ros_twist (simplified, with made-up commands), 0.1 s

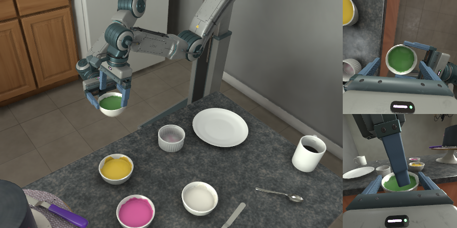R 720 216 85, 17 98 -2, 98 -17 0, 101. L 719 225 115, 18 0 -98, -1 -100 0, 110. Camera 1218 954 815, -55 -50 -67, -71 70 7

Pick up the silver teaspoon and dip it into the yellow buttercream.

right_twist: {linear: {x: 0.000, y: 0.000, z: 0.000}, angular: {x: 0.00, y: 0.00, z: 0.00}}
right_gripper: {position: 0.092}
left_twist: {linear: {x: -0.040, y: 0.184, z: 0.005}, angular: {x: 0.08, y: 0.06, z: -0.42}}
left_gripper: {position: 0.110}
